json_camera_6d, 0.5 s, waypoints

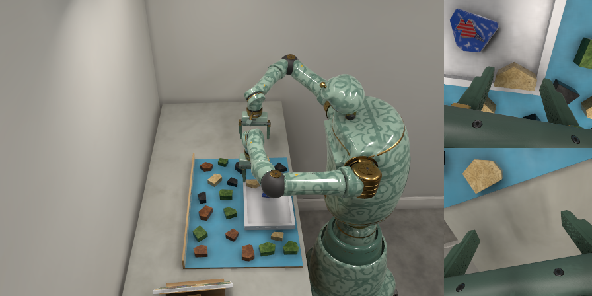R 148 -55 2115, 4 78 62, -99 -3 11, 110. L 130 130 1944, 4 78 62, -99 -3 11, 62. Base. Camera 1379, -4 -78 -62
{"right": {"position": [0.148, -0.055, 2.115], "rotation": [-0.101, 0.624, -0.775, -0.994, -0.028, 0.106], "gripper": 0.110}, "left": {"position": [0.130, 0.130, 1.944], "rotation": [-0.102, 0.620, -0.778, -0.994, -0.030, 0.106], "gripper": 0.062}, "base": [0.000, 0.000, 0.000]}

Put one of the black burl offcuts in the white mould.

{"right": {"position": [0.148, -0.055, 2.115], "rotation": [-0.101, 0.624, -0.775, -0.994, -0.028, 0.107], "gripper": 0.110}, "left": {"position": [0.103, 0.122, 1.953], "rotation": [-0.701, 0.467, -0.539, -0.712, -0.416, 0.566], "gripper": 0.062}, "base": [0.000, 0.000, 0.000]}
